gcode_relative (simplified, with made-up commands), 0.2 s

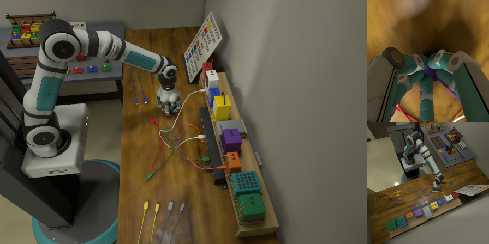R 547 186 16, 0 -1 -100, 38 -92 1, 17, tips 0 -13 144, 12 -3 147, 12 14 145, -12 13 146, -12 -3 146. Base. Camera 507 -609 906, 9 62 -78, 99 -13 1

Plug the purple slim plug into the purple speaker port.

G91 G1 X-8.1 Y20.1 Z0.0 A0.0 B0.0 C0.0 S1.9
